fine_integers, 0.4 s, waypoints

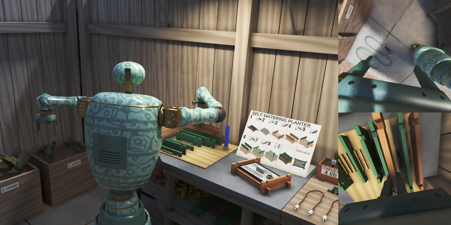R 580 -322 136, 0 -1 -100, 91 -41 0, 11. L 175 574 100, 0 0 -100, 0 -100 0, 110. Base. Camera -1385 -631 813, 92 25 -29, 27 -96 3
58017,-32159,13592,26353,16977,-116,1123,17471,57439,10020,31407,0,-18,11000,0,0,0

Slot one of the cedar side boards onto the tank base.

45251,-38252,14601,27142,15769,-95,11,17452,57410,10048,31411,-3,-12,11000,-2,-3,0
